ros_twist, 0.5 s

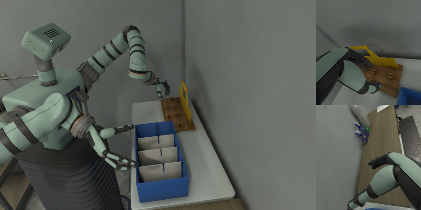R 535 -283 366, 83 49 -28, 32 -81 -49, 81, tips 13 -10 103, 18 89 104, 3 90 105. L 488 201 246, 23 1 -97, -29 -95 -8, 37, tips 13 -14 104, 18 -64 105, 4 -64 105. Base. Camera 736 -641 715, -28 82 -51, 96 28 -7

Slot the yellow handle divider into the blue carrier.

right_twist: {linear: {x: 0.000, y: 0.002, z: 0.000}, angular: {x: 0.00, y: 0.00, z: 0.00}}
right_gripper: {position: 0.081}
right_thumb: {thumb_x: 0.000, thumb_y: 0.000, thumb_z: 0.000}
right_index: {index_x: 0.000, index_y: 0.000, index_z: 0.000}
right_middle: {middle_x: 0.000, middle_y: 0.000, middle_z: 0.000}
left_twist: {linear: {x: 0.045, y: 0.224, z: 0.052}, angular: {x: -0.06, y: 0.05, z: -0.70}}
left_gripper: {position: 0.038}
left_thumb: {thumb_x: 0.000, thumb_y: 0.000, thumb_z: 0.000}
left_index: {index_x: 0.000, index_y: 0.000, index_z: 0.000}
left_middle: {middle_x: 0.000, middle_y: 0.000, middle_z: 0.000}
cmd_vel: {linear: {x: 0.000, y: 0.000}, angular: {z: 0.000}}
